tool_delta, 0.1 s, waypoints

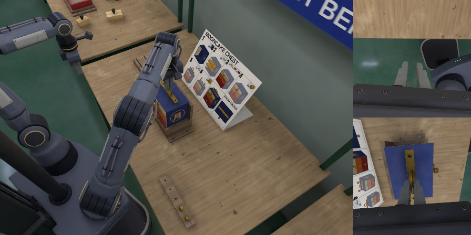R -30 771 694, 0 100 0, -86 0 -50, 6. L -420 763 786, 0 100 0, 43 0 -90, 16. Base. Camera 1023, 0 82 57, 100 0 0

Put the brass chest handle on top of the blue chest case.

R501502510500501500494 L500500500499500499500 B500500500
